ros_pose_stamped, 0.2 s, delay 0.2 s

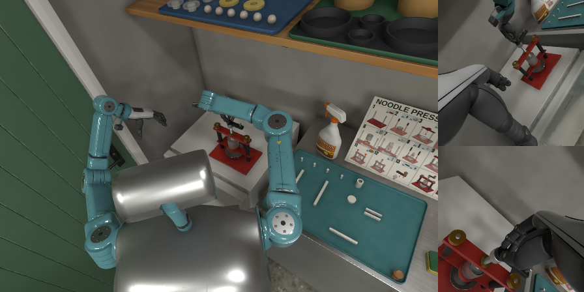R 615 -128 206, 1 -1 -100, 76 -65 1, 5, tips 15 38 124, 24 57 126, 7 58 126. L 551 198 271, 0 0 -100, -50 86 0, 96, tips 15 12 123, 21 -106 124, 4 -106 125. Base. Camera -199 -162 986, 65 8 -76, -5 -99 -15
right_pose: {position: {x: 0.6148, y: -0.1282, z: 0.2056}, orientation: {x: 0.908, y: 0.418, z: 0.001, w: 0.003}}
right_gripper: {position: 0.0048}
right_thumb: {thumb_x: 0.0155, thumb_y: 0.0378, thumb_z: 0.1242}
right_index: {index_x: 0.0238, index_y: 0.0573, index_z: 0.1256}
right_middle: {middle_x: 0.0066, middle_y: 0.0579, middle_z: 0.1256}
left_pose: {position: {x: 0.5512, y: 0.1981, z: 0.2711}, orientation: {x: 0.260, y: -0.966, z: 0.002, w: 0.001}}
left_gripper: {position: 0.0960}
left_thumb: {thumb_x: 0.0152, thumb_y: 0.0120, thumb_z: 0.1231}
left_index: {index_x: 0.0212, index_y: -0.1057, index_z: 0.1242}
left_middle: {middle_x: 0.0041, middle_y: -0.1062, middle_z: 0.1253}
base: {forward: 0.0000, left: 0.0000, turn_left: 0.000}

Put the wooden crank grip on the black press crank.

right_pose: {position: {x: 0.6155, y: -0.1284, z: 0.2187}, orientation: {x: 0.908, y: 0.418, z: -0.001, w: 0.001}}
right_gripper: {position: 0.0062}
right_thumb: {thumb_x: 0.0153, thumb_y: 0.0365, thumb_z: 0.1243}
right_index: {index_x: 0.0241, index_y: 0.0574, index_z: 0.1257}
right_middle: {middle_x: 0.0069, middle_y: 0.0575, middle_z: 0.1253}
left_pose: {position: {x: 0.5515, y: 0.1980, z: 0.2709}, orientation: {x: 0.260, y: -0.966, z: 0.002, w: 0.001}}
base: {forward: 0.0001, left: 0.0000, turn_left: 0.000}
